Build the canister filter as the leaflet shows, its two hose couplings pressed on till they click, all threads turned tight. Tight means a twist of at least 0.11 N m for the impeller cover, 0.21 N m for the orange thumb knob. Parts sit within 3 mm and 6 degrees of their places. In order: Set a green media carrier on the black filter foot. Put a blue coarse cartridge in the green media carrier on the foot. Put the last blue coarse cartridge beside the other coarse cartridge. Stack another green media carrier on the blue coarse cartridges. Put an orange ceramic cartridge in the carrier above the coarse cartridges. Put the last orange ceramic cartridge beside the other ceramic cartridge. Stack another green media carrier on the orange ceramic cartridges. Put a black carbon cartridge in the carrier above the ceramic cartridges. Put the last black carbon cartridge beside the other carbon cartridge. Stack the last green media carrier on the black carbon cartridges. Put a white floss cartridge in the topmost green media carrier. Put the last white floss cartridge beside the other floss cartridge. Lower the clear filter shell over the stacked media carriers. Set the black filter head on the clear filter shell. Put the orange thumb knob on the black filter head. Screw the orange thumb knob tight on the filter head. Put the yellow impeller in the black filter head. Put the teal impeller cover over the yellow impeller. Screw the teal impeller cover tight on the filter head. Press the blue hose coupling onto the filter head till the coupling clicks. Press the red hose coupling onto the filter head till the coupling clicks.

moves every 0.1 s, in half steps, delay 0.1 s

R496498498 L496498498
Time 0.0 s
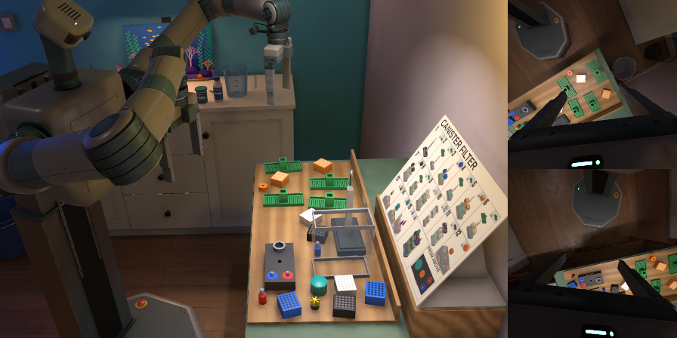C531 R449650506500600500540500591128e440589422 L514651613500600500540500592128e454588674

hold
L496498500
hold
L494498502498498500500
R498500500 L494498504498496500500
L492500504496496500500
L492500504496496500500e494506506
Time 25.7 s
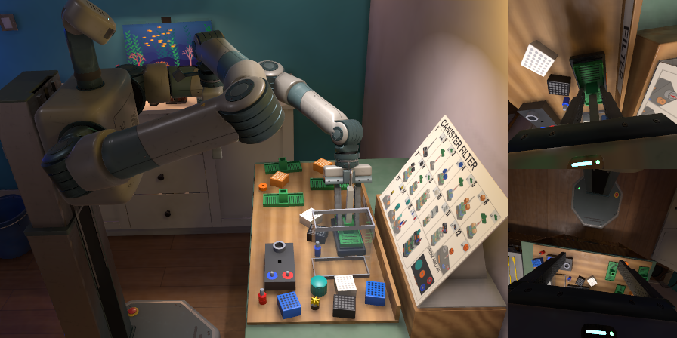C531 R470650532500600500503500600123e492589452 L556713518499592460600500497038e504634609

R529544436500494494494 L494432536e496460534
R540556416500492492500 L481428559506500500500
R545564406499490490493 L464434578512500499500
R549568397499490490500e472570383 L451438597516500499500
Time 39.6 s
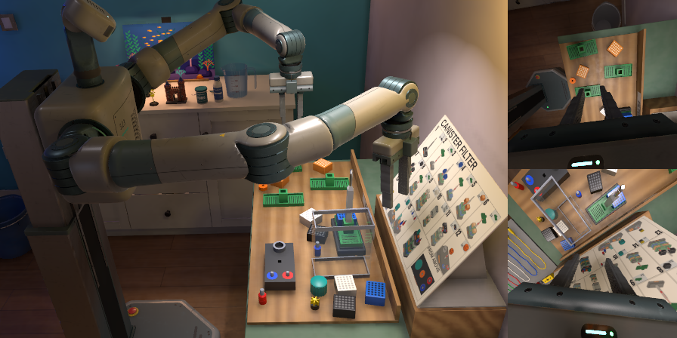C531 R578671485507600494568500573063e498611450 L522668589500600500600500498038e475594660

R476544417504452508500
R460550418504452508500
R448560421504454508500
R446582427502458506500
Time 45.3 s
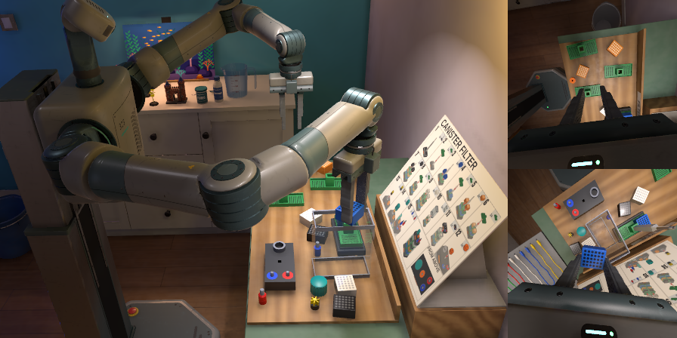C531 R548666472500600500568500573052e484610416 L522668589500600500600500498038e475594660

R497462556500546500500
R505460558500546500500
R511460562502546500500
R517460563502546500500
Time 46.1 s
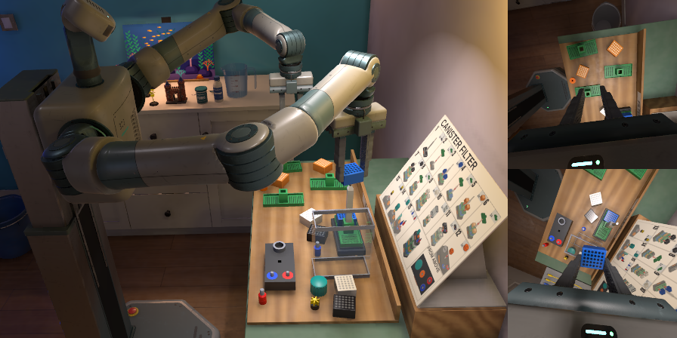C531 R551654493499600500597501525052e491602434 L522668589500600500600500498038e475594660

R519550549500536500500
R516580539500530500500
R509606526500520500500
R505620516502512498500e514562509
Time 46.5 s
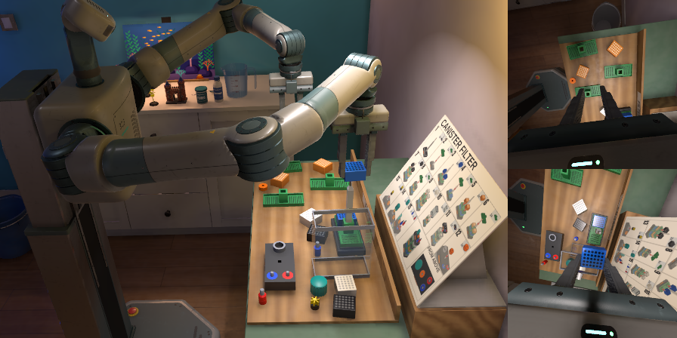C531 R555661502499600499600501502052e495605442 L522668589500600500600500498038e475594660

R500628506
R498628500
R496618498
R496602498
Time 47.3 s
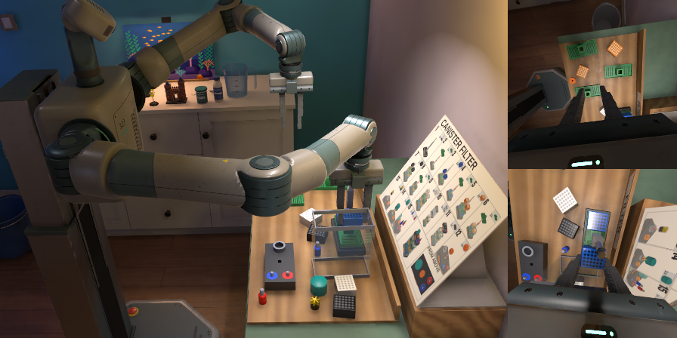C531 R556699504500600500600500497052e497625442 L522668589500600500600500498038e475594660

hold
R498504500
hold
hold
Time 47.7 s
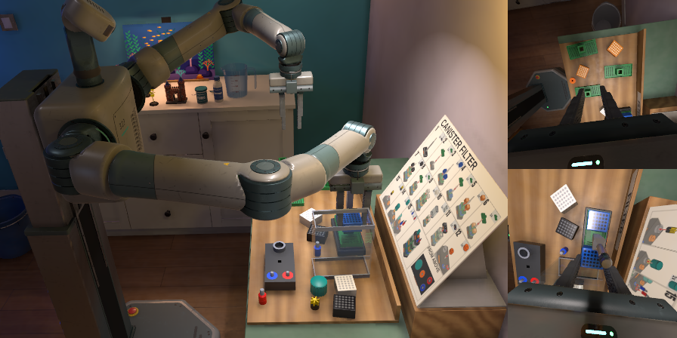C531 R556702504500600500600500497052e497626442 L522668589500600500600500498038e475594660

hold
R498506500498500500500
R498516502
R498528502
R500534504
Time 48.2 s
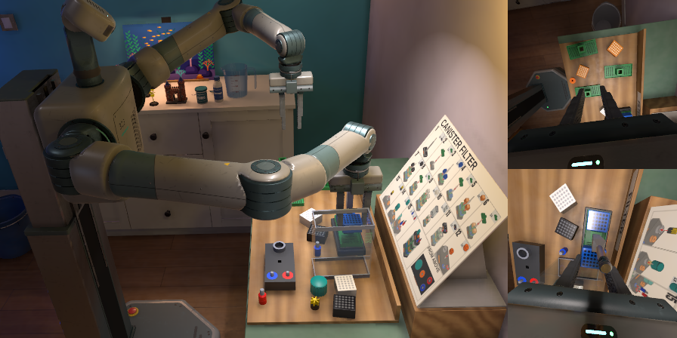C531 R556703505500600499600500497052e497627443 L522668589500600500600500498038e475594660

R498536504500498500500
R498536504
R498528502
R498522500
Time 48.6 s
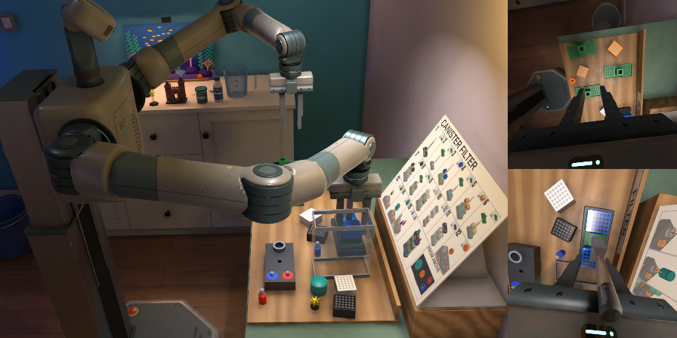C531 R556710505500600499600500498052e497631445 L522668589500600500600500498038e475594660

R498518500
R496516498
hold
R498502498
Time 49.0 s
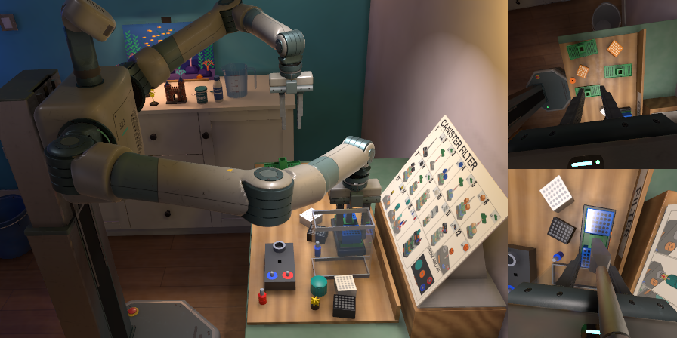C531 R556714506500600499600500498052e497633445 L522668589500600500600500498038e475594660

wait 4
R498500498
hold
hold
R498500498500500500511
hold
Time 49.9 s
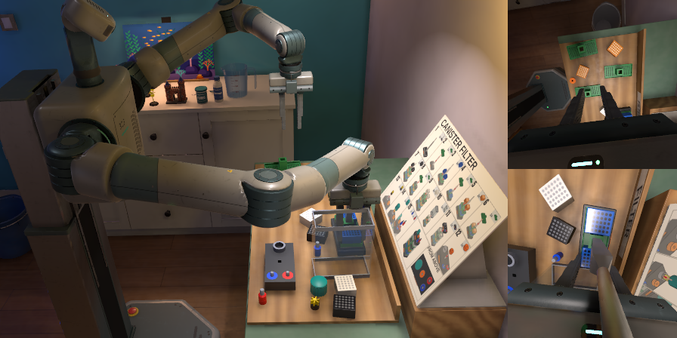C531 R556714506500600499600500498052e497633445 L522668589500600500600500498038e475594660

hold
hold
R498490498 L496504494498500500500
R498476498 L493516488494500500500
R498452498 L489536477488500501500
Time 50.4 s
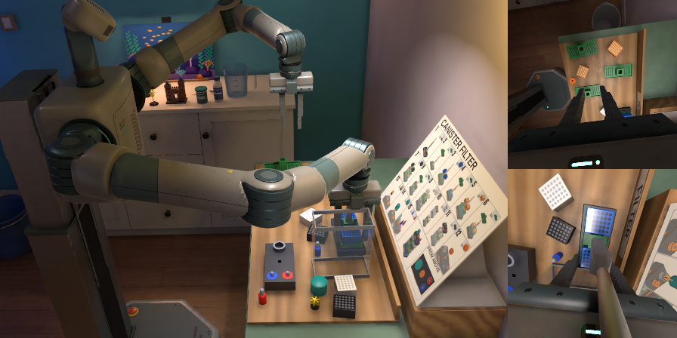C531 R556714505500600499600500498063e497633445 L522668589500600500600500498038e475594660

R498428498 L482558465480502501500
R498402500 L478578453474502499503
R498382500 L473596443468502500500e499572524
R496370498 L471606437464500502500e499580522
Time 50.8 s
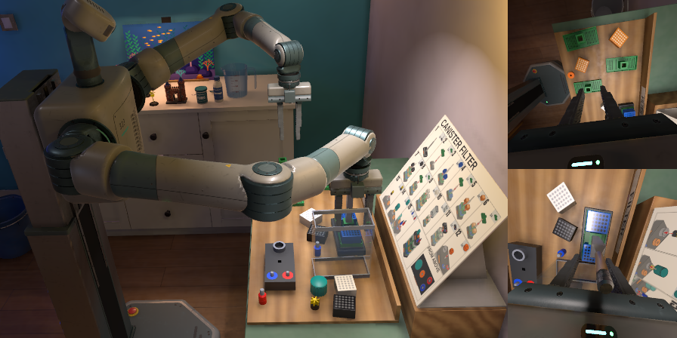C531 R556704505500600499600500498063e497627444 L520677584500599490600500497041e475601663

R494366496 L471610433462500502500e497586522
R487366489 L473604437464502502500e499588516
R475370479 L477594447470502500500e497580514
R456388462 L482578461478500499500e498562508
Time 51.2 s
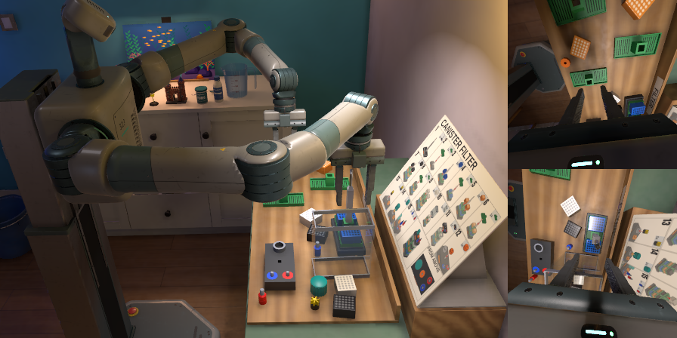C531 R556681505500600499600500498063e497615443 L515696573498595469600501496041e475615666

R435416445 L487558477486500499500
R418450430 L493536488
R406488419 L496518494498500500500
R401516415e446508393
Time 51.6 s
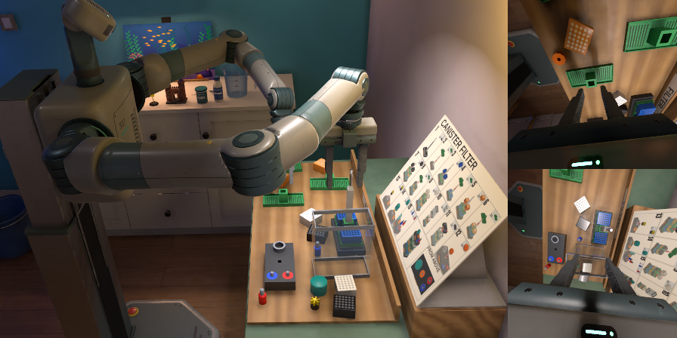C531 R548666499501600499600499498063e491606432 L513707568498591460600500496041e475624668

R399536415
R399544415
R400550417
R400550417
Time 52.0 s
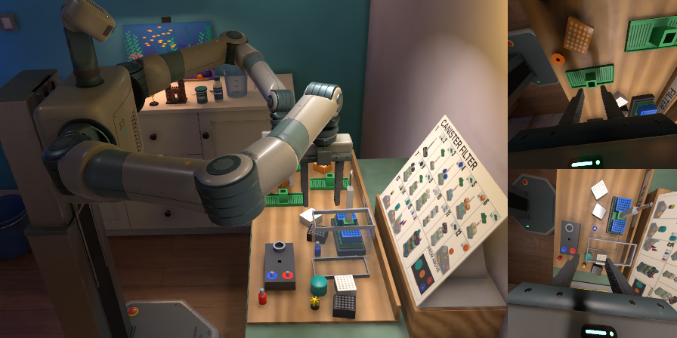C531 R530669483501600499600499498063e481608413 L513709568498591459600500496041e475624667

R402550417
R406546423
R414542430
R431534443
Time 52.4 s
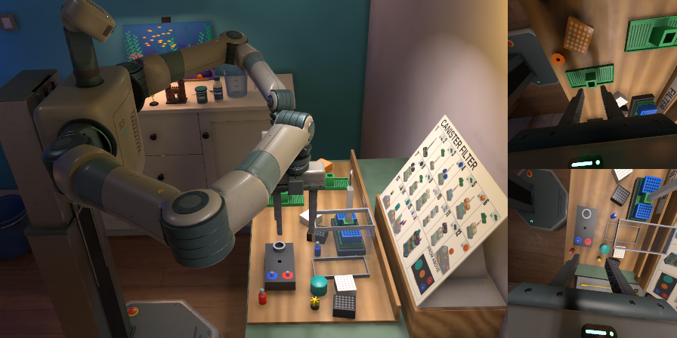C531 R515677470501600499600499498063e468614396 L513709568498591459600500496041e475624667

R448524459e454514460
R467514476e471502475
R483506489e485500487
hold
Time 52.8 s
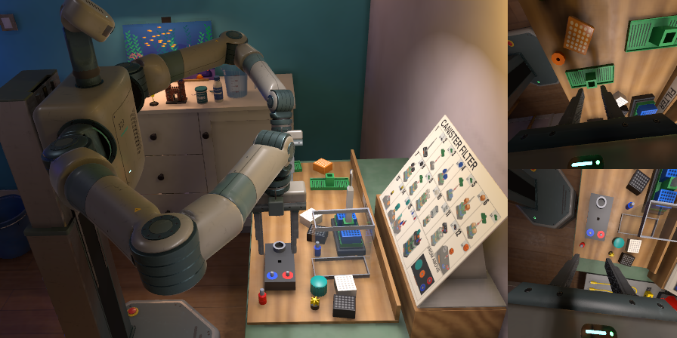C531 R503683460500600500600500498063e459617388 L513709568498591459600500496041e475625667

hold
hold
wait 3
R498498502
hold
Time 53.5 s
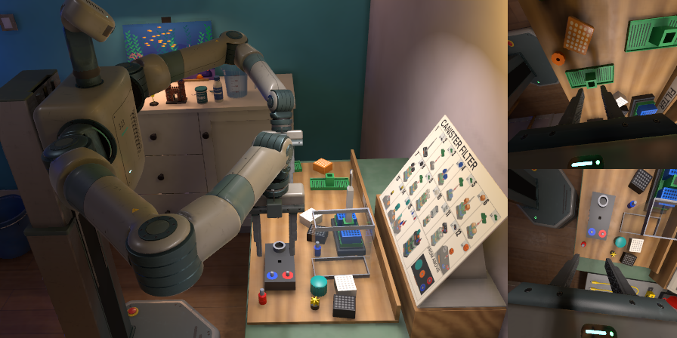C531 R503683459500600500600500498063e458617387 L513709568498591459600500496041e475625667

hold
hold
L498510500
L498522500
L498540500
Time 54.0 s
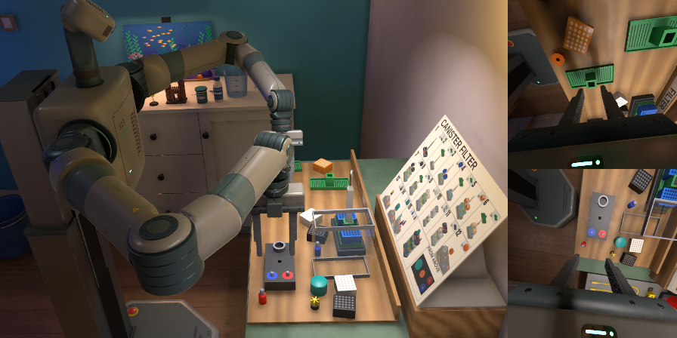C531 R503683460500600499600500498063e458617387 L513709568498591459600500496041e475625667

L498548502
L498546502
L498538500
L498522500
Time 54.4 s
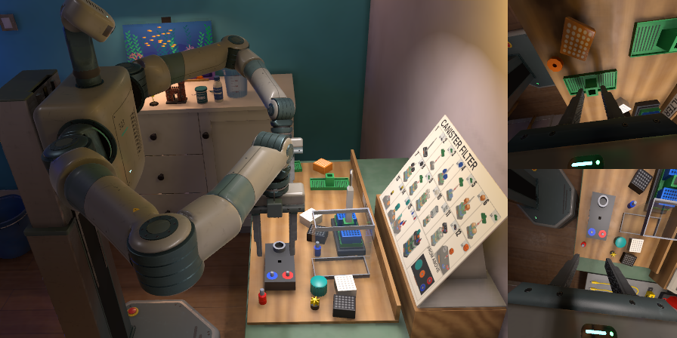C531 R503683460500600499600500498063e458617387 L513716568498591459600500496041e476629667

hold
hold
L498498500500500500485
hold
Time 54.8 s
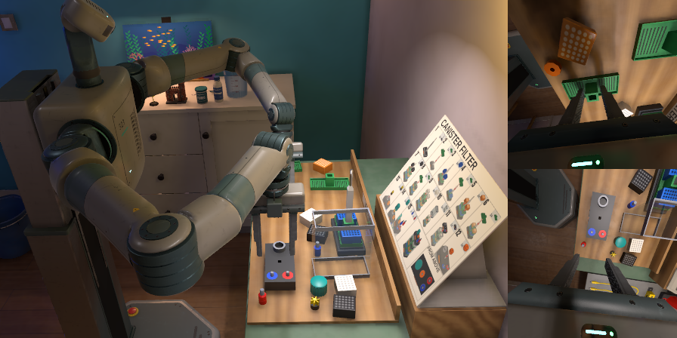C531 R503683460500600499600500498063e458617387 L513720568498591459600500496041e476631666

hold
hold
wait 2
L498482498
L496466494500498498500e504482496
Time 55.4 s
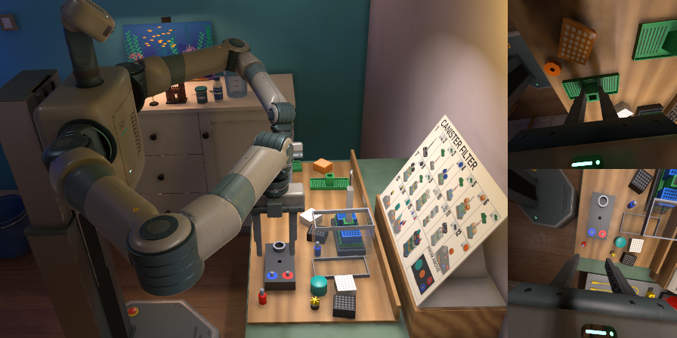C531 R503683460500600499600500498063e458617387 L513720568498591459600500496028e476631666

L489450475500488498500e508470494
L479442449500478500500e521466479
L470438421500466500500
L465438404500458500500
